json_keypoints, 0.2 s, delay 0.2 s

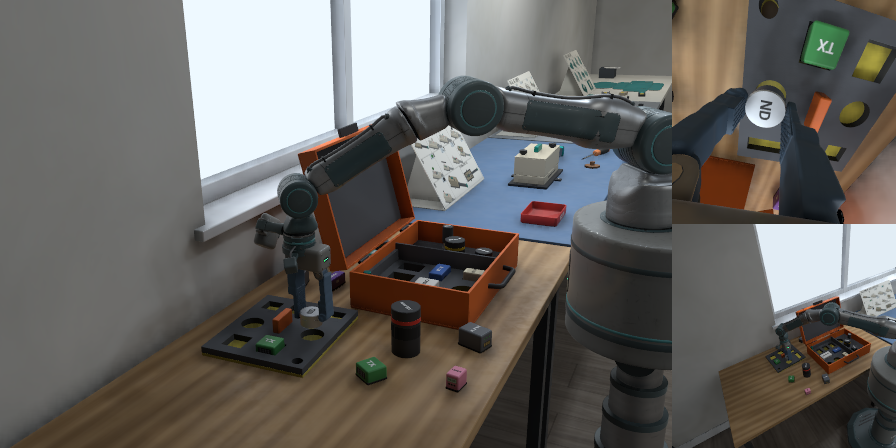R 550 536 69, 1 0 -100, 99 15 1, 45. Base. Camera -278 1491 685, 58 -75 -32, -80 -60 -3
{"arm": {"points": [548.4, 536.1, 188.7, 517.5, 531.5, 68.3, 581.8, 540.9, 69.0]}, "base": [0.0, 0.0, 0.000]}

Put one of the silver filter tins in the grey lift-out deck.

{"arm": {"points": [548.9, 535.0, 160.0, 523.0, 531.4, 39.7, 577.8, 539.5, 40.4]}, "base": [0.1, 0.0, 0.000]}
